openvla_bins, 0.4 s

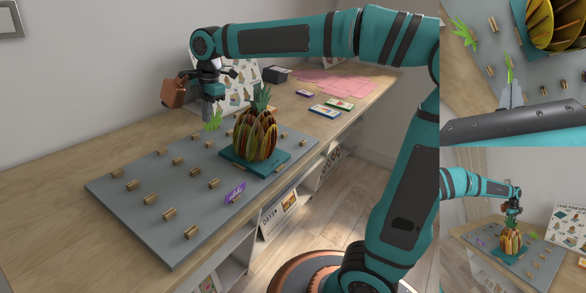R -42 -91 857, -6 84 53, 65 44 -62, 1. Camera 520, 6 -84 -53

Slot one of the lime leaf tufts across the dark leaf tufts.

142 88 102 125 175 158 1
